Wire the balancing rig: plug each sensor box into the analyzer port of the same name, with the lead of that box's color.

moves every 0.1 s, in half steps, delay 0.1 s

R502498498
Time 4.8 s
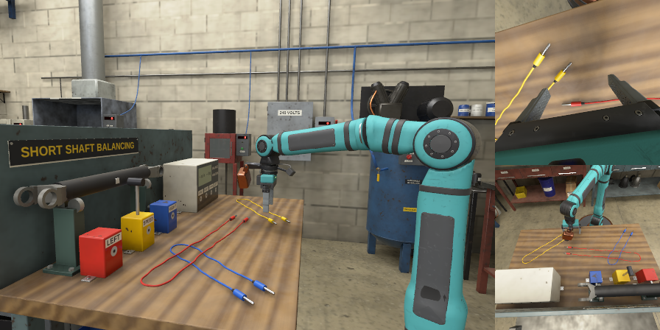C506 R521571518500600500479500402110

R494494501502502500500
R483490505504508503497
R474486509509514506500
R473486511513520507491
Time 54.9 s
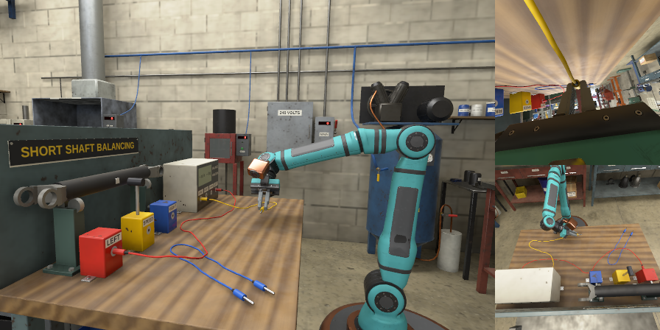C506 R513569509483562423598499478012

R437486435500548502500
R437488437500548502500
R435488437500548502500
R435488437500550502500
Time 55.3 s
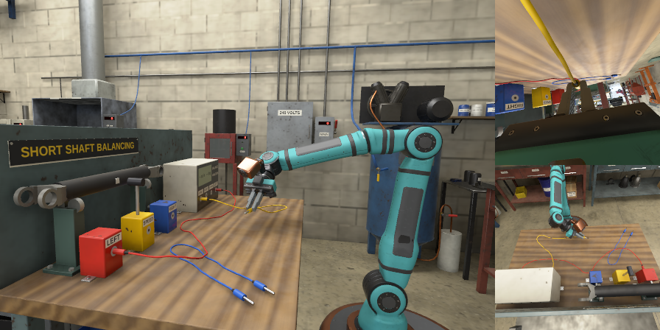C506 R502568498463562431588499452012

R435488437500550502500
R437490437500550502500
R434492439500548502500
R434492439500548502500
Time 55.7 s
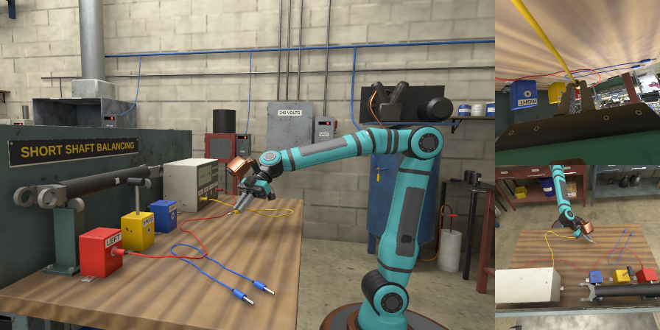C506 R491566488445562444571499429012

R434492439500548502500
R434492439502548502500
R438492443502546502500
R441492448500542502500
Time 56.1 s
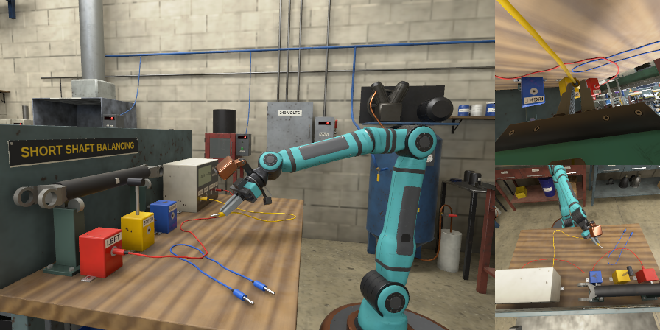C506 R479565478432563462549500413012

R444492451500538502500
R446492453500538502500
R444494453500538502500
R442494454500540502500
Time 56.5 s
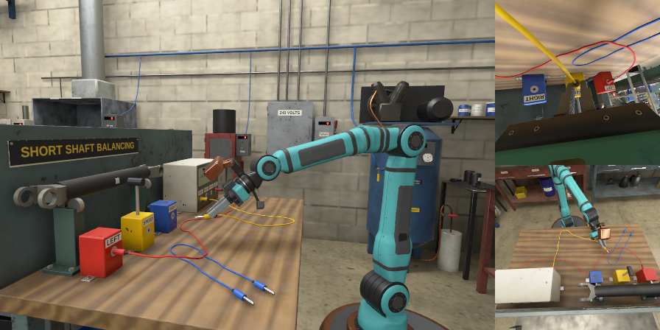C506 R469565469425563479527500404012

R437494455500542502500
R433494457500544502500
R429494458500546502500
R432496462500544502500
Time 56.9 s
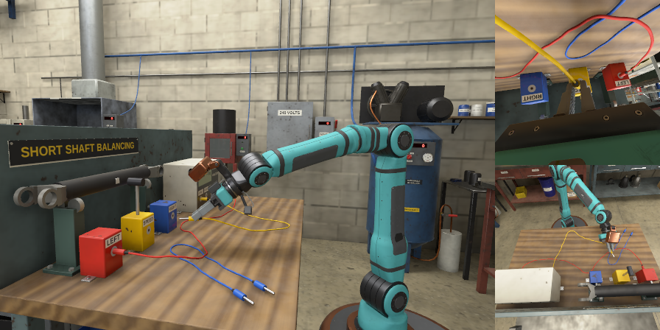C506 R458565461422562497504500400012

R434498471500538502500
R442500483500528502500
R449500492500518502500
R466500498500510502500
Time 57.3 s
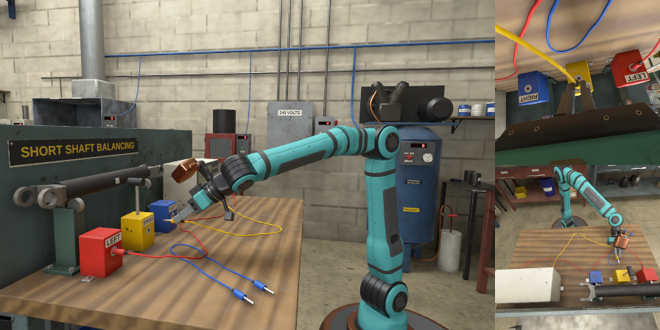C506 R447565456423562513483500401012

hold
R496496501500502500500
hold
hold
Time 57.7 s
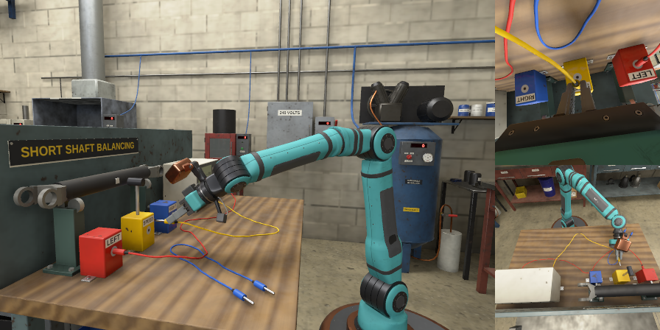C506 R444565456423562516480500402012

hold
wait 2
R503496505
hold
hold
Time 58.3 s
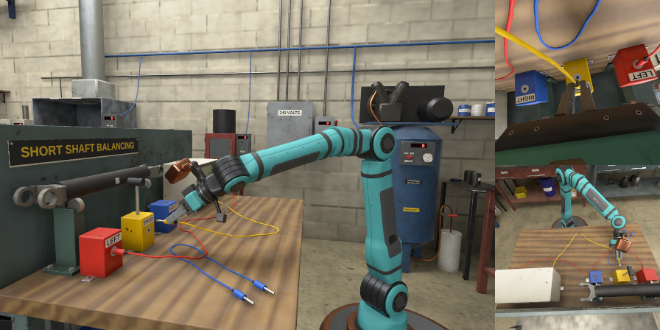C506 R444565456423562516480500402012

hold
R502508502
R497518504
R493532505
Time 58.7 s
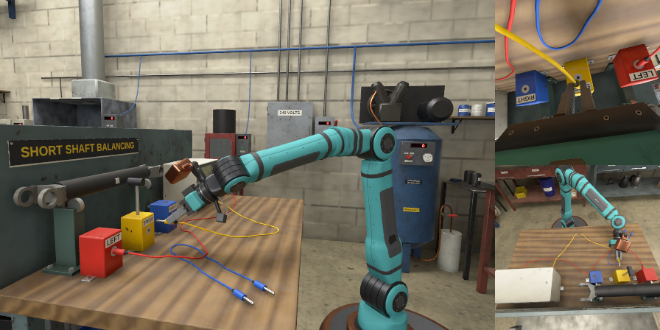C506 R444566457423562516480500402012

R489536506
R484534507
R482526507
R482514507
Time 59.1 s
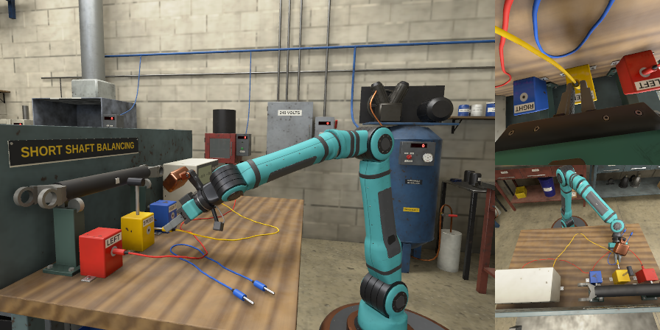C506 R441572458423562516480500402012

R483504505
R480498506
R476498508
R468498508502500502500
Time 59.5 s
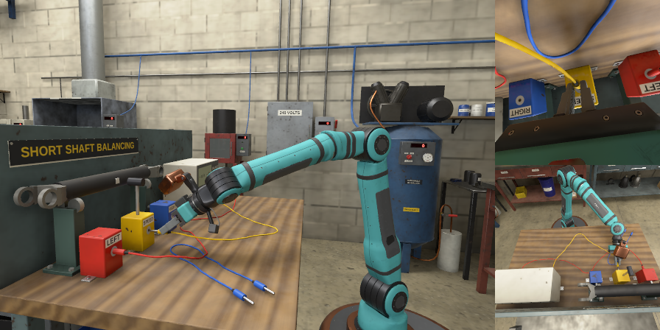C506 R438574458423562516480500402012

R464498509
R461498511
R464498509499500504500
R468498508
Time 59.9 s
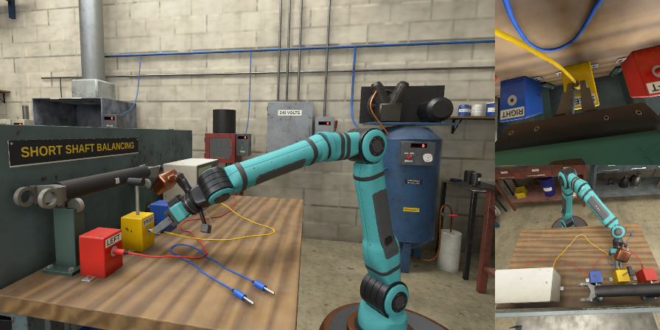C506 R432574459423562516480500402012

R472498507
hold
hold
R493498503500500502500
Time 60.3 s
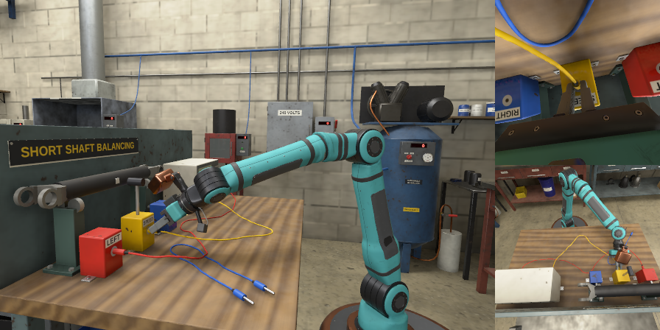C506 R430574460423562516480500402012

R498498502
R502498502
R504498503
hold
hold
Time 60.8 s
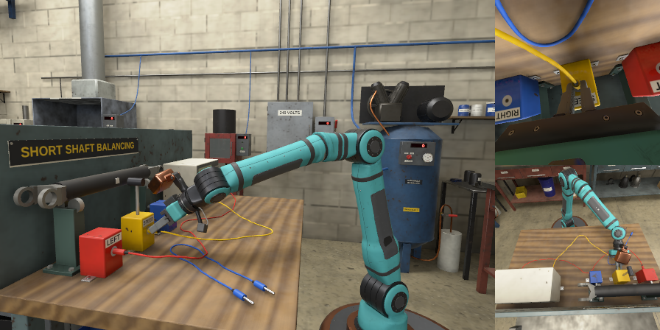C506 R430574460423562516480500402012

R504496501500500500500
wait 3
R504496503500500500517
hold
hold
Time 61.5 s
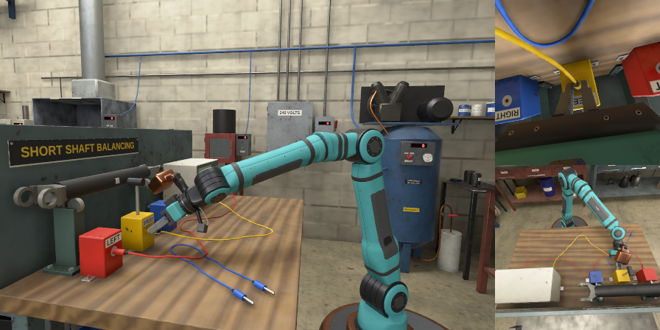C506 R430574460423561515480500402027

R502496500
R502496500
R511484498500502500500
R521470496
R539458489500494500500
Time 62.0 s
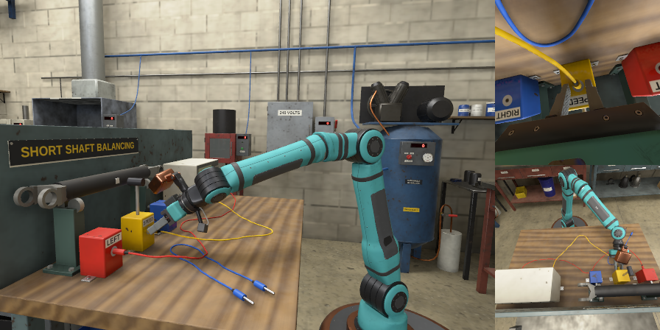C506 R430573460423562516480500402029

R552456482500484500500
R557462476500472500500
R556470474500462500500
R552478473500456500500
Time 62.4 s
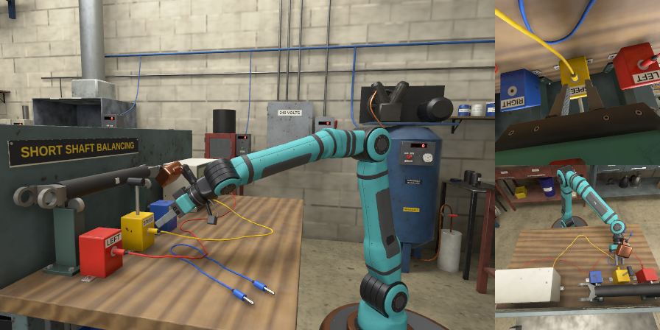C506 R438567457422562510487500401029

R552484471500452500500
R551484469500452500500
R551488467500452500500
R549488467498450502500
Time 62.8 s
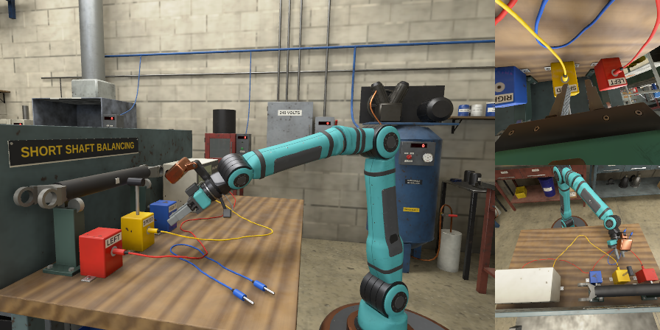C506 R446564452422562490513501401029

R551492467498450500500
R551490467498450500500
R551492465500450500500
R550492465500450500500
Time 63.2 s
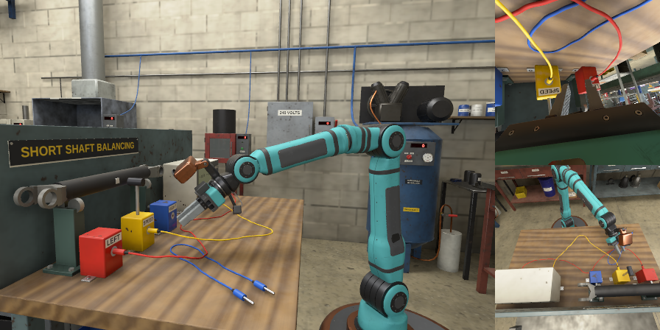C506 R454563446428562468541500409029

R550492465500450502500
R551492465498450500500
R552494463498450500500
R552496463498450500500
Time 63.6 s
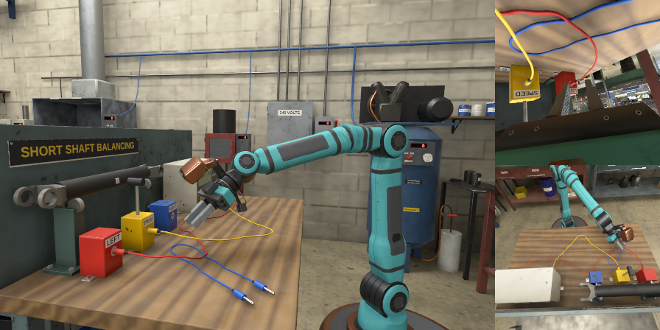C506 R462563440440562449565501424029

R550498463498450500500
R551500465500450500500
R551500465500450500500
R551500465500450500500
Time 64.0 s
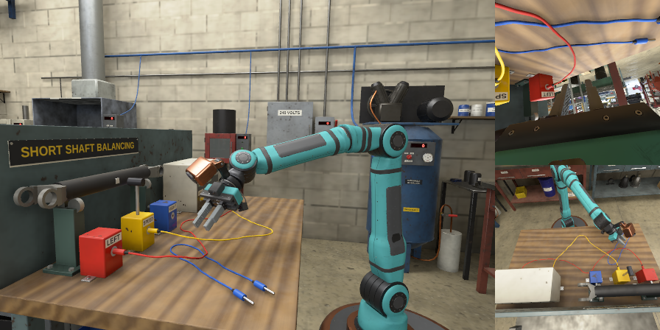C506 R470563433457562434584500445029

R551502465498450498500
R550504465500450498500
R551506465500450498500
R551508465500450500500
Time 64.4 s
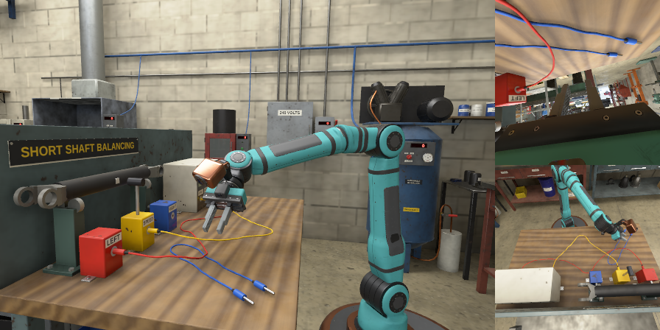C506 R479563427477561425596500471029

R551508467500450500500
R551508467500450498500
R549512467500450498500
R549512467500450498500
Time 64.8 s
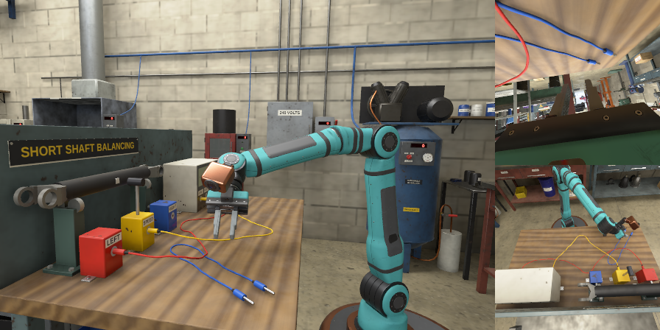C506 R487565421499562421600501500029

R549514467500450498500
R549516469500450498500
R549516469500450498500
R548518471500450498500
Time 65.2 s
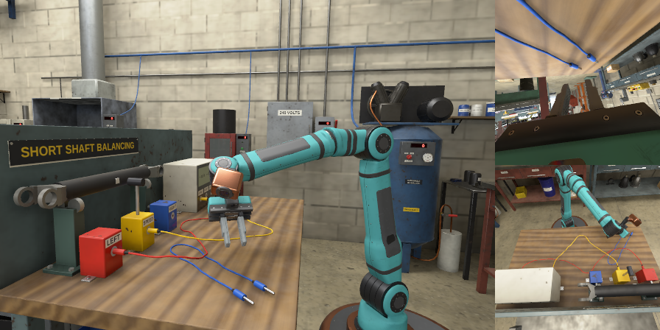C506 R495567415522562424596501528029

R546518470500452500500
R544518472500456500500
R539518475500460500500
R537518477500468498500
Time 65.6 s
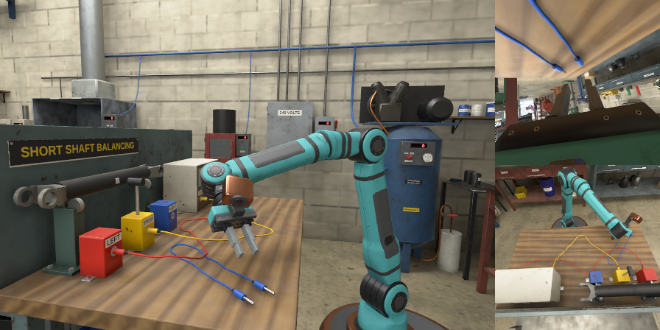C506 R502571410542562433585501553029

R535518478500478498500
R528512483500486500500
hold
hold
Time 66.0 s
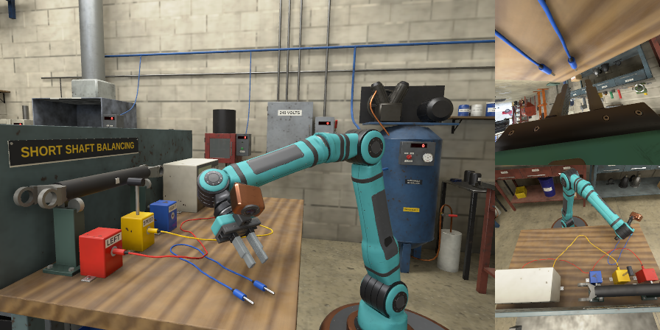C506 R508574406552562441575500566029

hold
hold
R502514500
R500530498500502500500
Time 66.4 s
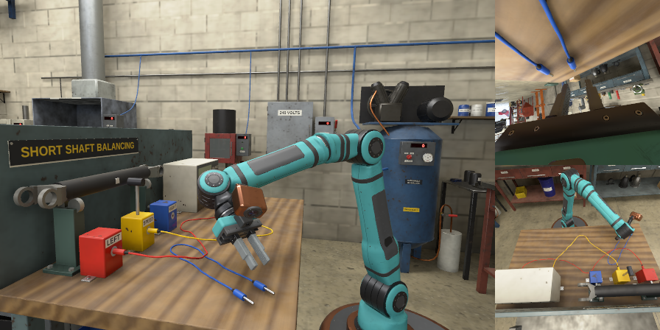C506 R508575405552562441574500567029

R500544498
R500548498
R502542500500502500500
R502532500
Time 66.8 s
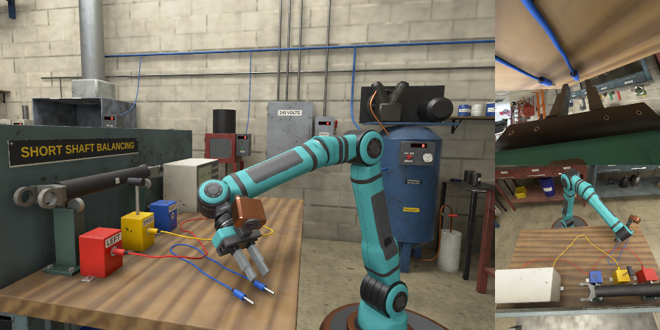C506 R508582405552562441575500566029

R502518502
hold
hold
R502496500500500500471
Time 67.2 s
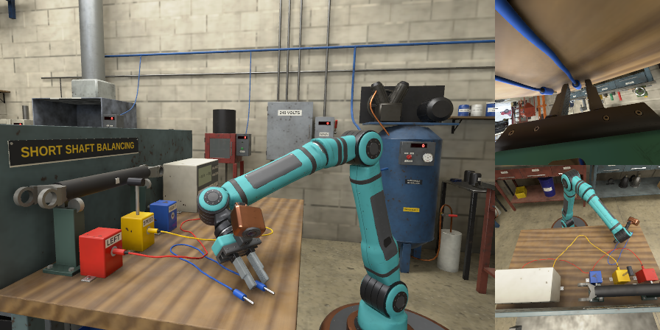C506 R508586405552562441575500566029

hold
hold
hold
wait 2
R501480506
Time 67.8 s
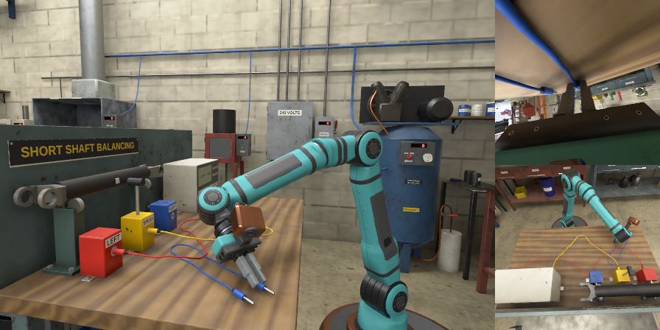C506 R508586405552562441575500566012

R497462514500504500500
R491450525500512500500
R485448536500524500500
R479454545500534500500
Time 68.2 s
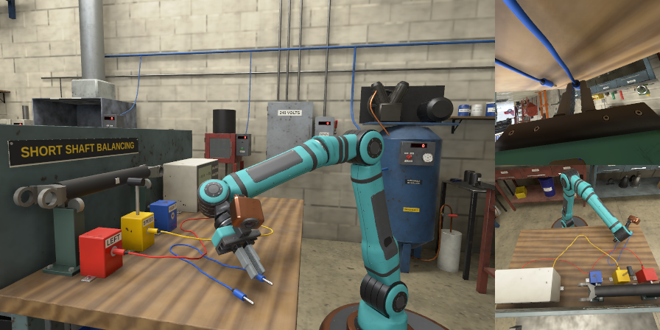C506 R507580407550562439578500563012

R476460550500542502500
R475466554500546502500
R473472556500548502500
R473476558500548500500
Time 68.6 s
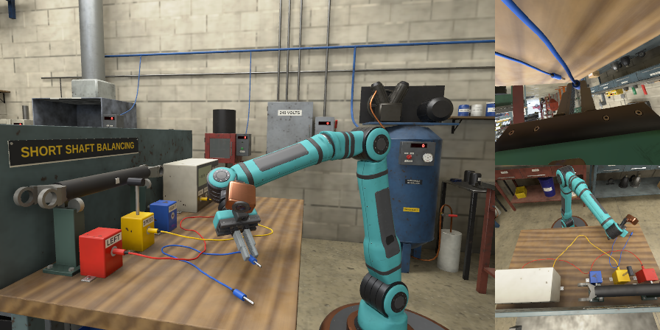C506 R503574415534562429591500542012

R470478559500548500500
R470480561500548500500
R472482562500548502500
R471484564500548502500
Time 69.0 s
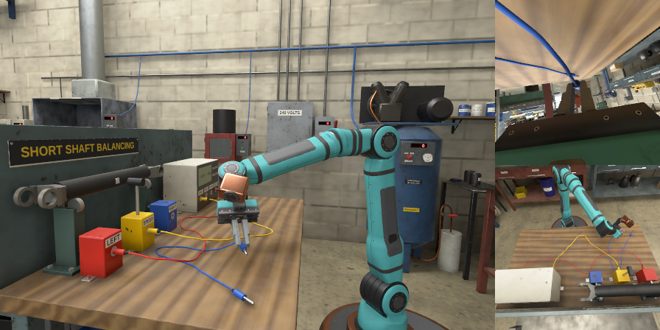C506 R497571425513561422599499516012

R471486564502548502500
R470486563502550500500
R470486561500550500500
R470486563500548502500
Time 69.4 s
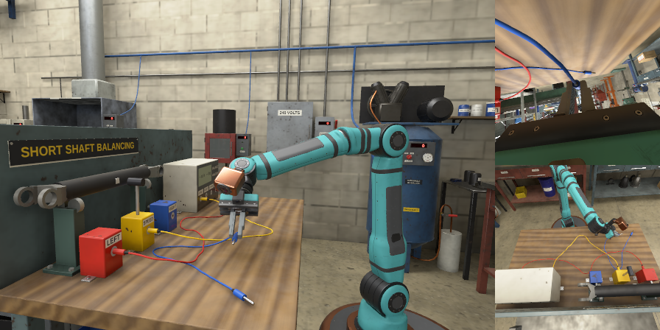C506 R492569436490562422599499487012

R471488564500548502500
R471490564502548500500
R470490563502548500500
R470490563502548500500
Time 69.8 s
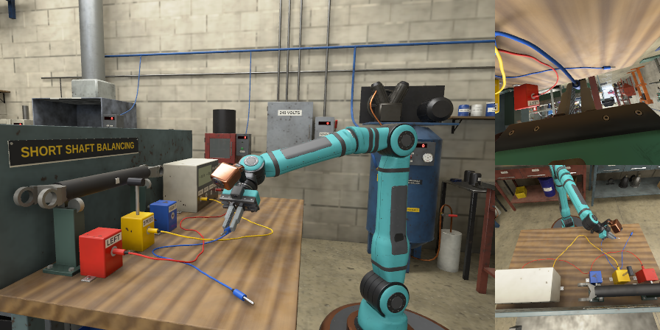C506 R487567446469561427592499460012

R470490563500548502500
R470490563500548502500
R470492563502548500500
R468492563502550500500
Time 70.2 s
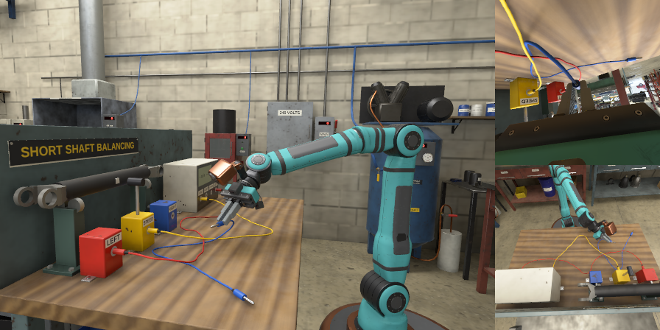C506 R481566457450561439577499436012

R468492563502550500500
R468492563502550502500
R466494563502548502500
R466494563500548502500
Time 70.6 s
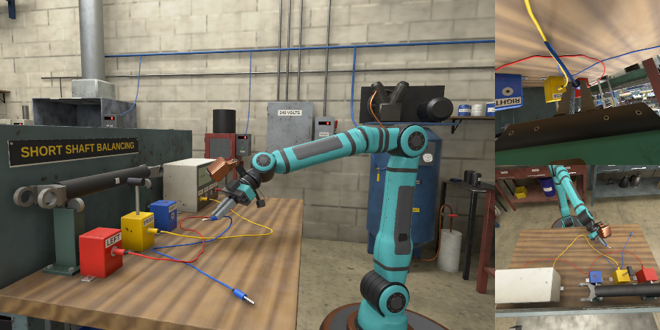C506 R475565468435562456556499417012

R466494563500548500500
R464494560500548500500
R462494560502548500500
R460496560502548500500
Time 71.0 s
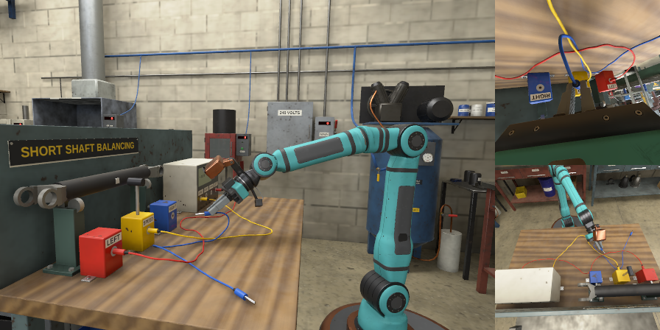C506 R469565478425562475531499405012

R460496558502550500500
R459498555502548500500
R457498553502548500500
R456498549502544500500
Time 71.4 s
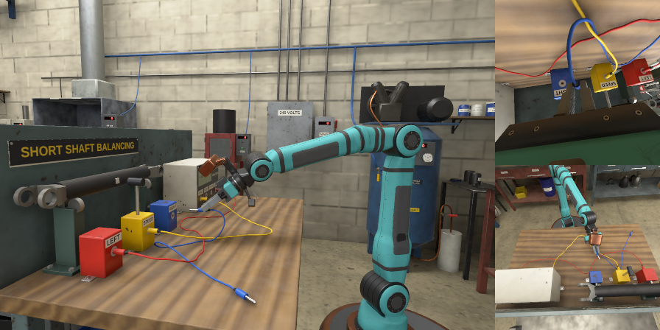C506 R462565488422562497504499400012

R458500541502538500500
R459500533502528500500
R463502525502520502500
R474500517
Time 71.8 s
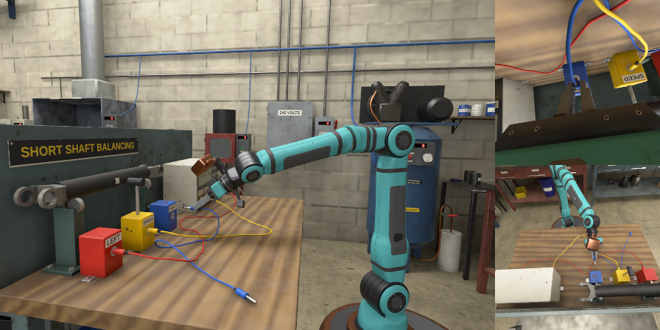C506 R455565494423562513483500401012

hold
R497496504500502500500
hold
hold
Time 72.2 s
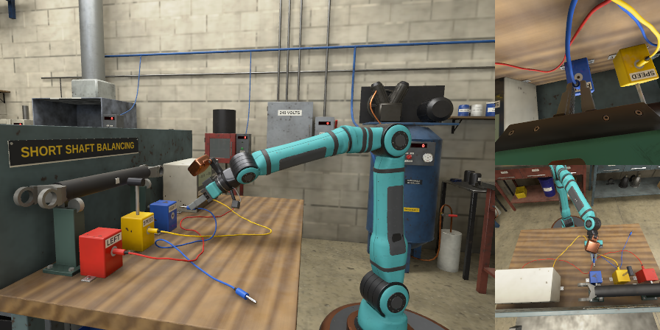C506 R452565496423562516479500402012

hold
R500508502
R498518502500498500500
R493532503
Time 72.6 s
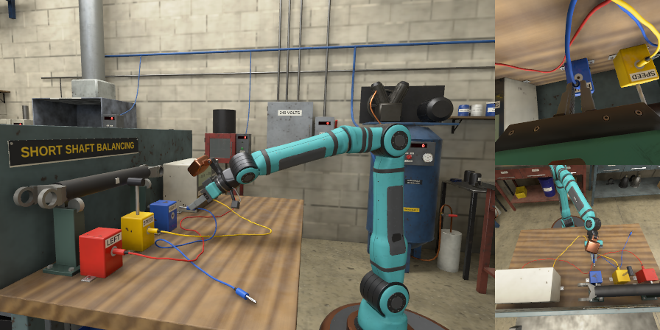C506 R452566496423562516479500402012

R489536504
R487534506
R487526506
R485514505
